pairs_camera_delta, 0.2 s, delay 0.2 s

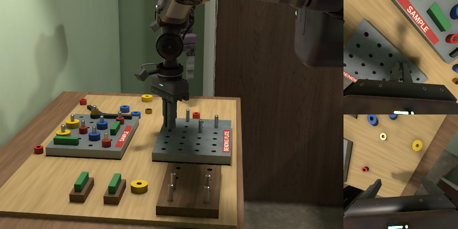R 30 -137 1628, 0 94 33, -40 -30 87, 110. L -6 22 1354, 0 95 33, -54 -28 80, 8. Base. Camera 523, 0 -94 -33

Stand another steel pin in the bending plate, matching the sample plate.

R: position x=+0 y=+0 z=+0 | L: position x=+0 y=+1 z=+0 rotation rx=-0.1 ry=-0.4 rz=-0.2 grip=+12 | base forward=+0 left=+0 turn_left=+0.0
